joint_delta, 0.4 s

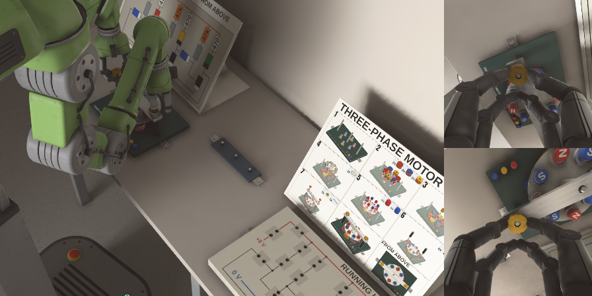R joints -17 -16 43 92 105 165 71, 415 -93 895, 1 0 -100, 63 77 0, 22, tips 18 -19 147, 18 19 146, -18 4 146, -18 -7 146. L joints -16 -32 84 52 133 130 -68, 437 94 894, 0 0 -100, 80 -60 0, 20, tips 19 18 146, 18 -18 146, -18 -5 146, -18 4 146. Torso joints 741. Base. Camera -352 -910 2005, 52 41 -75, 62 -78 0

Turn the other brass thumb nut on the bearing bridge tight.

R506486511500503499667482t501524489i498467483m500467477r500532479 L504489512496503498337485t499478489i500534482m500534476r500466477 B500500500
